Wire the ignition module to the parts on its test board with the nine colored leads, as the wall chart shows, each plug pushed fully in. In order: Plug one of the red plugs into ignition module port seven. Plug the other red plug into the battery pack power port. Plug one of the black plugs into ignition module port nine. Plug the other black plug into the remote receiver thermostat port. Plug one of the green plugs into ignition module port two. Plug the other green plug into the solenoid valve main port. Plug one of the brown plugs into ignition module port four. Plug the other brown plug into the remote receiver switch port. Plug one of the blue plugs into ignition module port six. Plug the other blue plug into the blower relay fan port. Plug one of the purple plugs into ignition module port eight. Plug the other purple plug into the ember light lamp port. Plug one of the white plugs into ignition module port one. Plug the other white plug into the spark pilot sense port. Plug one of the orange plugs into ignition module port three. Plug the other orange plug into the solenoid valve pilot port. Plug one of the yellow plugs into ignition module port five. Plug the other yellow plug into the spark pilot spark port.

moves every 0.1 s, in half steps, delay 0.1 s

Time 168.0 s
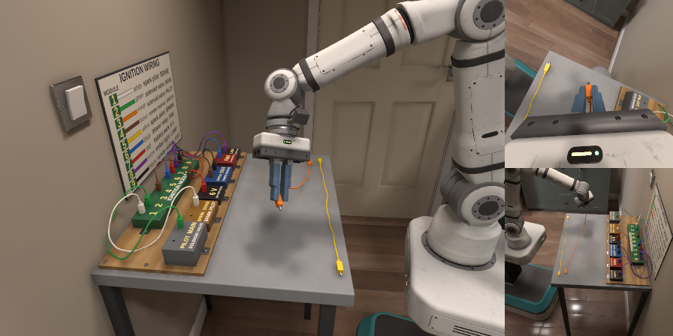C527 R506593387491585447410471468011e598511411

R398488563535470528500
R398488563535470528500
R398488563535470528500
R397488564535470528500
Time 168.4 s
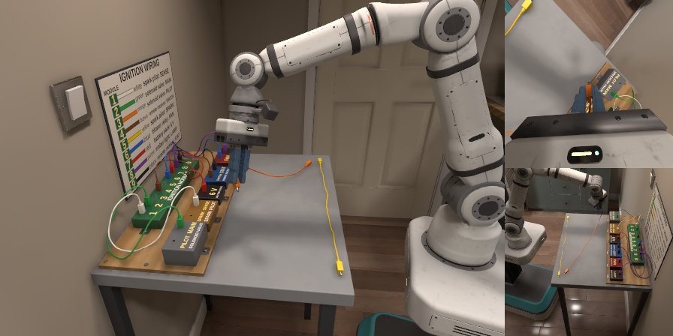C527 R484590401483593468427467440011e584516412

R397488564535470526500
R397488564535468526500
R395490564535468528500
R397494564535470528500
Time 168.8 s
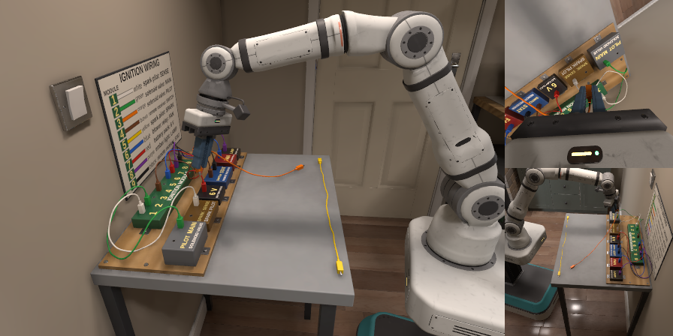C527 R461586415470595488450474417011e571523414

R403510560535470528500
R412530553535470528500
R435556538530474524500
R458576523523480519500
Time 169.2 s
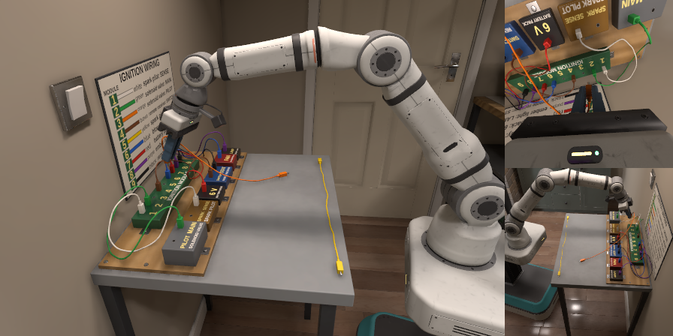C527 R440588428453588503475490404011e560531416

R474582512515486512500
R483576506506494507500
R480558503501498503500
R476540502
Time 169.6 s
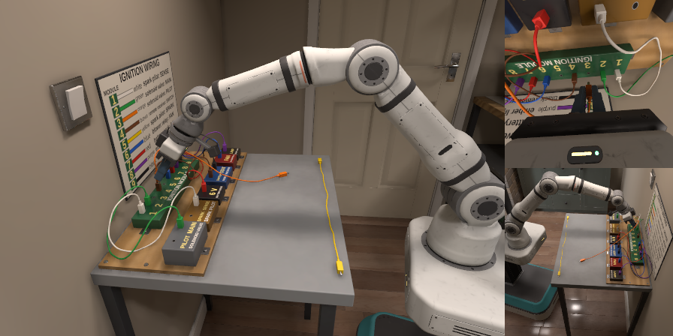C527 R433604432444583508486500401011e555535417

R478524502
R484514503
R491504501
hold
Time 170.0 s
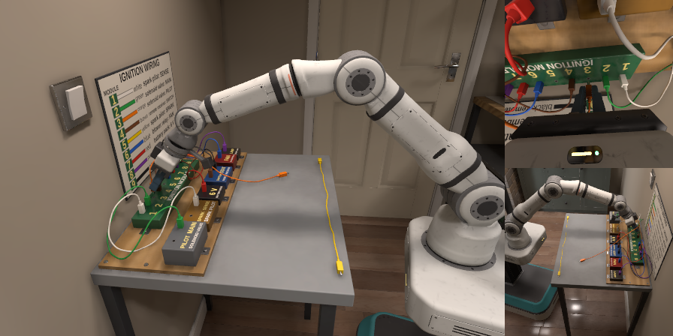C527 R428610432444583507486499401011e551540418

R500500500
hold
R500500500
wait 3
R500506500
R501510498
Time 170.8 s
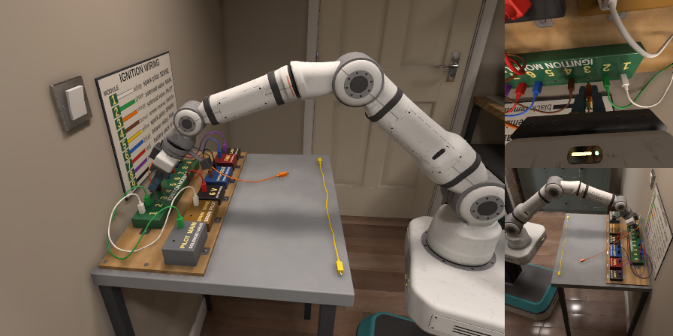C527 R428611433444583507486499401011e550540418

R501512498
R500508500
R500508500
R500510500501500498500
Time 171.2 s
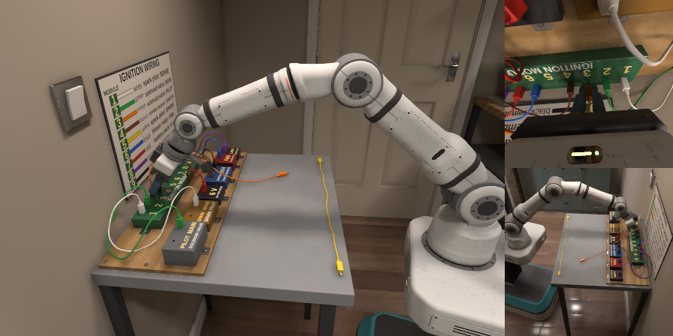C527 R428613432444583507486499401011e549541418

R500518500501500496500
R500528500500500496500
R500536500498500493500
R498544499
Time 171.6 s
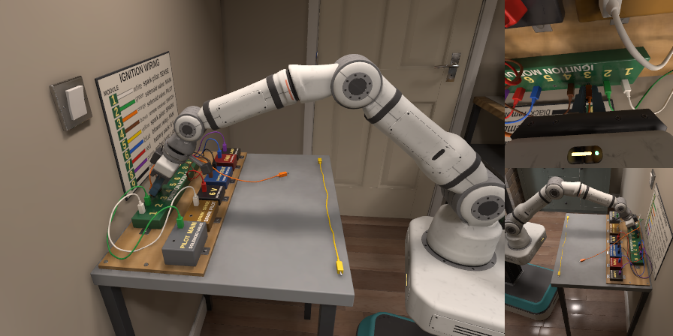C527 R428614432444583508486500401011e549542418

R498554499500500489500
R498560499498500489500
R498554499
R498550499
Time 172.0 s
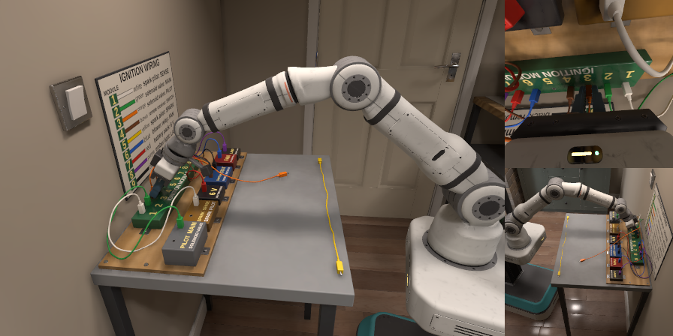C527 R428616432445583508486500401011e548543418

R500526500500500494500
R500502500500500500500
R500496500
hold
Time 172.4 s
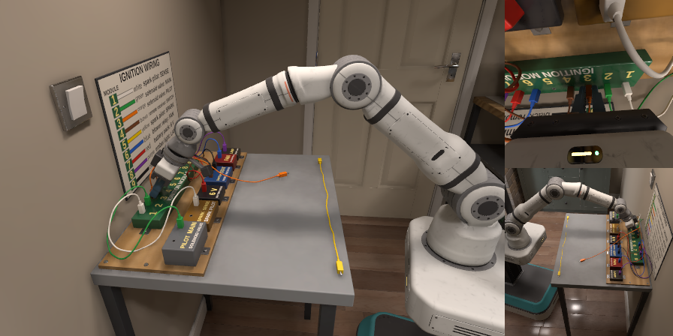C527 R428616432444583508486500401011e549542418

hold
R500496500499500502511
hold
hold
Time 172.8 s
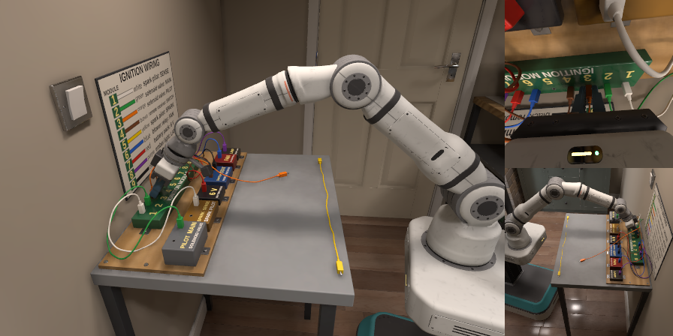C527 R428616432444583508486500401011e549542418

hold
hold
hold
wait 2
R510486497501500498500
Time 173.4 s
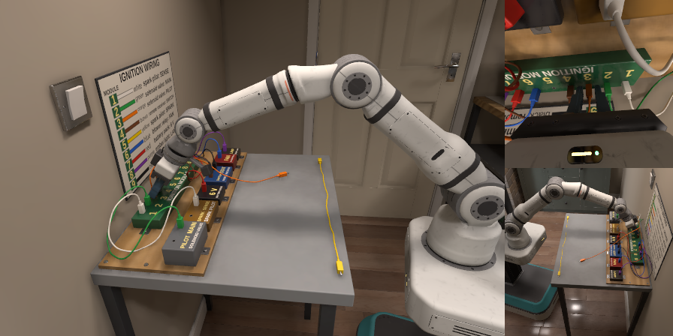C527 R428615432444583508486500401022e549541418

R522468498501498496500
R538444495502496488500
R553428496505492476500
R565418498507488464500
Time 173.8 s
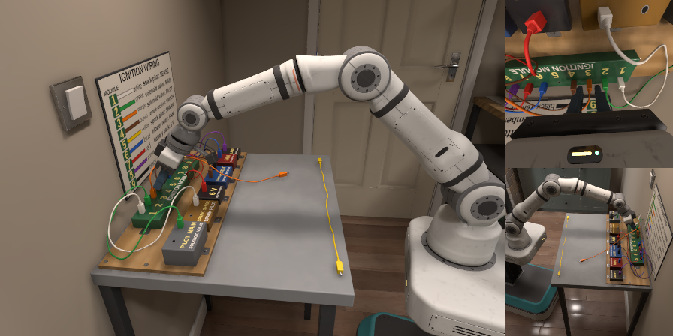C527 R434606432450586508488502401022e553537417

R574416506507486453500
R585432523509484446500
R594450539510482444500
R600474554509482441500
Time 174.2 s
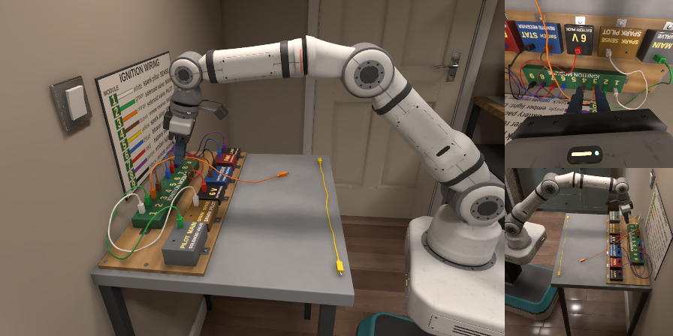C527 R451590435481598510502510401022e554536417

R602496565510482440500
R599518573510482438500
R596530574512482438500
R593542573511482440500
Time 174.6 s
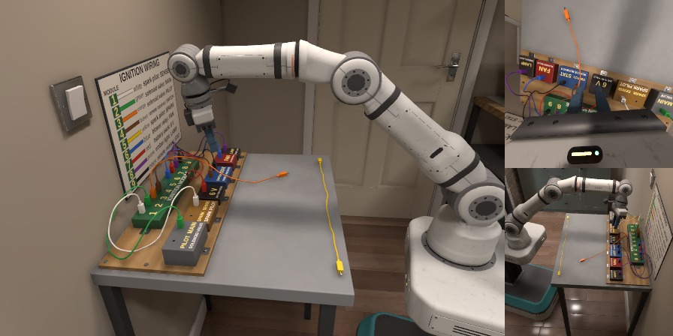C527 R472590449522596517520513403022e551540422

R589548571511482440500
R586556568511482440500
R581560564511482442500
R573562557508486450500
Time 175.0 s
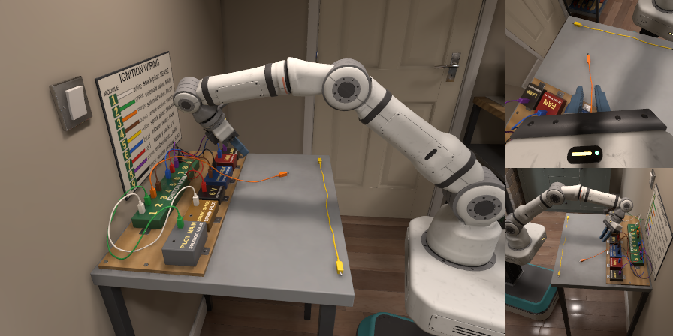C527 R491601464557576530538508408022e548545426

R565562550506488460500
R553556536505492474500
R540544525503496486500
R526530516
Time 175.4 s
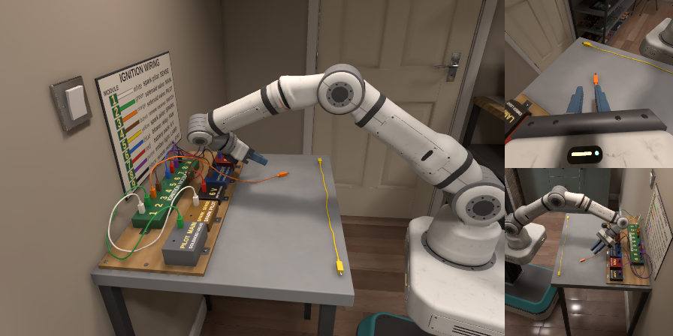C527 R504614473572558538546501411022e546548429

R514520509
R506510502
R502504501
hold
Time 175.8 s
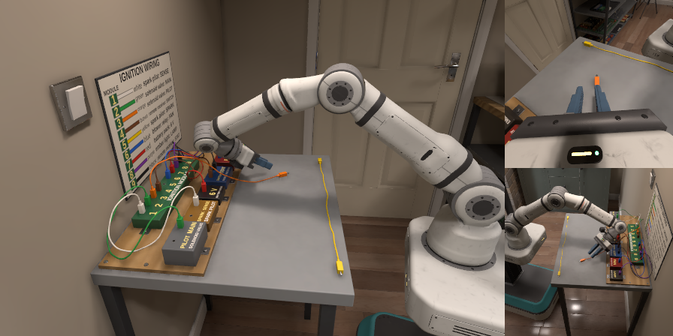C527 R507618475573557538546500411022e546548430

hold
hold
R509502499
R520504497
R535508498500502500500
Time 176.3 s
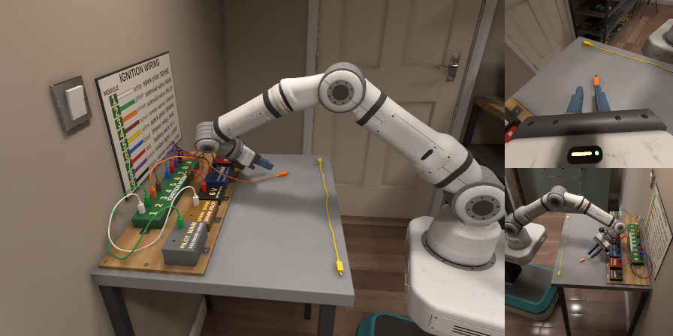C527 R508618475573557538546500411022e547547430

R543514499
R540520502
R531524503500502500500
R519526505
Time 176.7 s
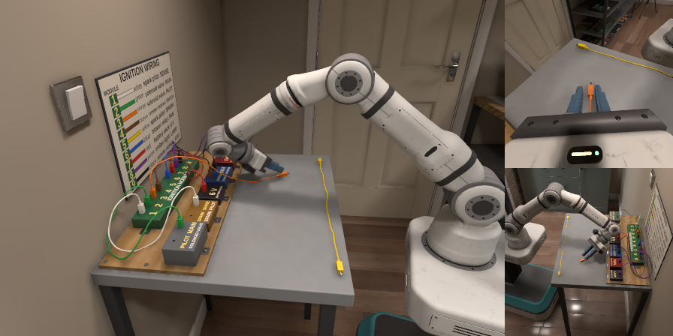C527 R516622475573557537545500411022e551543430

R509524503
R504518501
R502512501
R500506500
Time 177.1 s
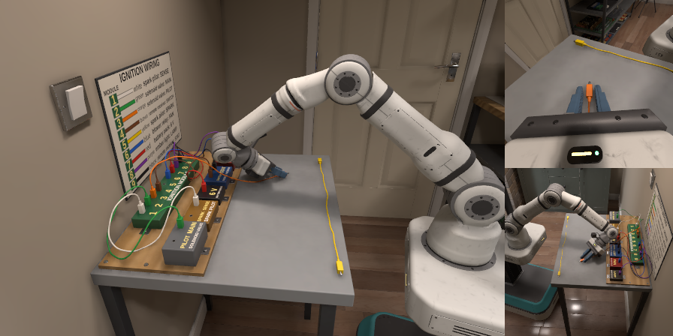C527 R518626476573557537545500411022e550543431

hold
hold
R500504500498500499479
hold
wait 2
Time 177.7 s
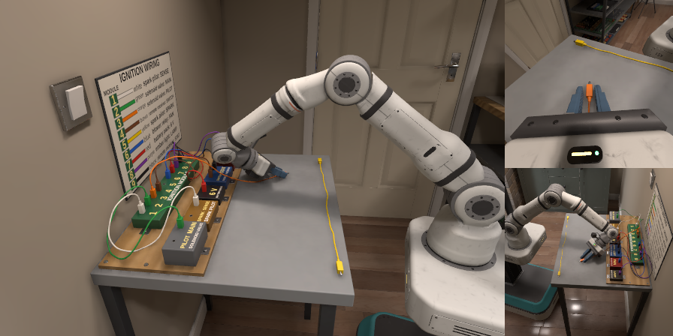C527 R518626476573557537545501411018e550544431

hold
hold
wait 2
R500488496497502503500
R496468494498502506500
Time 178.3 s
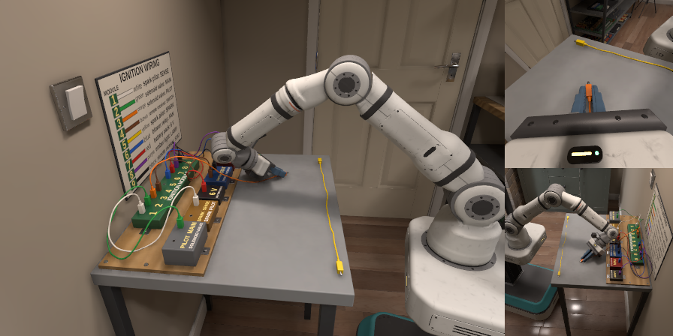C527 R518626476573557537545501411011e550544431

R492436493497504514500
R485414488496506522500
R478402479496508528500
R468406467495510532500
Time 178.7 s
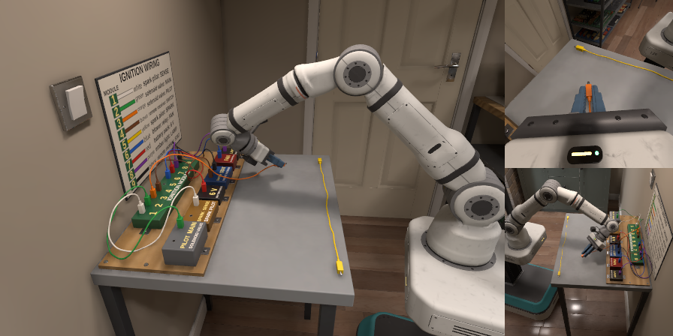C527 R516614474568565534542503409011e556537430

R457418450493512536500
R448432434495512537500
R438448420495512537500
R433464411492512538500
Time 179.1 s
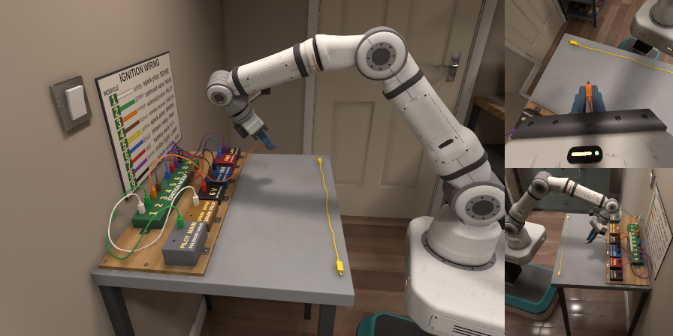C527 R507596464551582526533509406011e564528425

R431474409492512538500
R431480404492510538500
R429482403494510540500
R429482403494512540500
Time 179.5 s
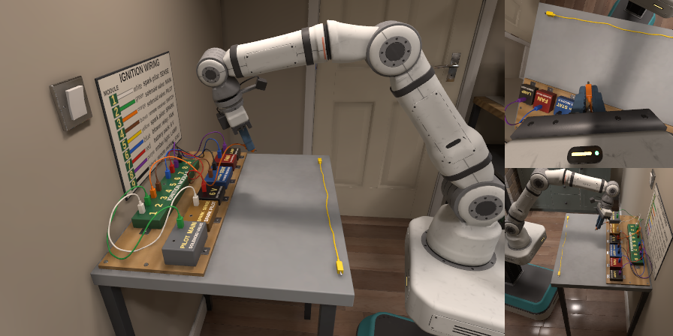C527 R492589444528594518522512403011e567526418

R429480403492512540500
R427482403492512540500
R428482405494512540500
R429482403494512538500
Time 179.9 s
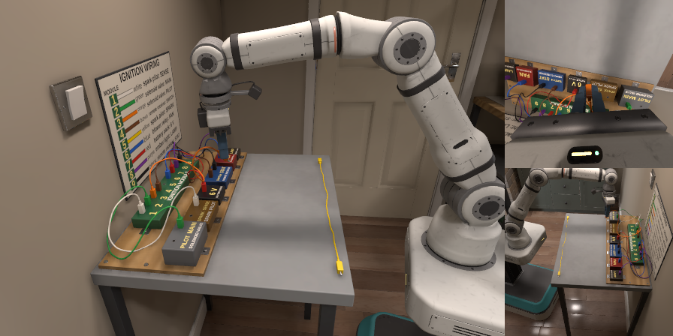C527 R476585422500599512509512401011e569524411

R427482403494512538500
R426484405494512540500
R430492406494510540500
R437504411494510538500
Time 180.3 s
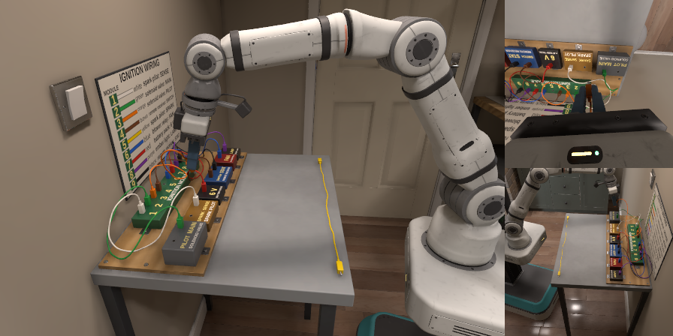C527 R461581401473596509497508400011e569524404

R454534423493510536500
R470562442495510532500
R492580465495506524500
R506590483499504515500
